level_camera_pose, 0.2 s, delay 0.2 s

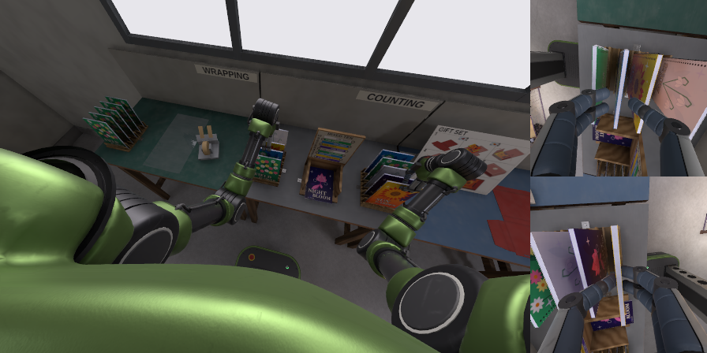R 584 672 312, -2 99 -13, -24 -13 -96, 0, tips 0 -8 144, 12 9 146, -12 9 146. L 12 656 512, -3 99 -12, 22 12 97, 25, tips 0 22 146, 12 -21 147, -12 -20 146. Base. Camera 1693, 0 88 47, 100 0 0
R646668328498599487476487404000t500500500i500500500m500500500 L503664378497599488522512597025t500500500i500500500m500500500 B500500500

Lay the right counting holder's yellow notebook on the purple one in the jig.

R629652321523595482512478403000t500528481i500478488m500475487 Lm500499500
